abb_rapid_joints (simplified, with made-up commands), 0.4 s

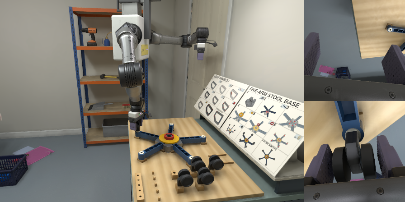R joints 37 59 -124 126 8 -60 -61, 100 -280 916, 0 1 -100, -27 -96 -1, 63. L joints 84 36 -77 112 89 -100 75, 470 130 1311, 0 0 -100, 0 -100 0, 94. Torso joints 598. Base. Camera 403 -1315 1406, -19 94 -29, 98 20 1
T_ROB_R: MoveAbsJ [37.4,59.4,-124.2,126.2,7.8,-60.0,-61.3], v10, fine, tool0;
T_ROB_R: g_MoveTo 62.5;
T_ROB_L: MoveAbsJ [83.5,36.4,-77.1,112.4,88.6,-100.3,75.3], v10, fine, tool0;
T_ROB_L: g_MoveTo 94.0;
Set_torso [598.2];
Set_base [0.0,0.0,0.0];

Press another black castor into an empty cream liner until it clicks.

T_ROB_R: MoveAbsJ [43.1,69.9,-121.0,136.7,14.5,-62.3,-59.9], v200, fine, tool0;
